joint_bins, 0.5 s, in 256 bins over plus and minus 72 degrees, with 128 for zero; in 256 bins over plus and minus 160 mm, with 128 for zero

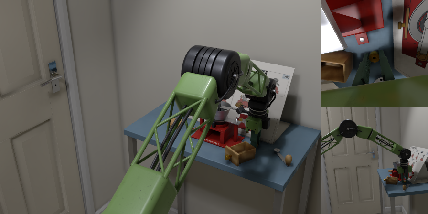R joints 9 56 67 0 57 91, 1054 -162 0, 0 0 -100, 98 -18 0, 23. Torso joints 580. Base. Camera -266 -352 832, 82 36 -45, 39 -92 -3

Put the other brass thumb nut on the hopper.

128 125 126 128 133 127 38 128 128 128 128
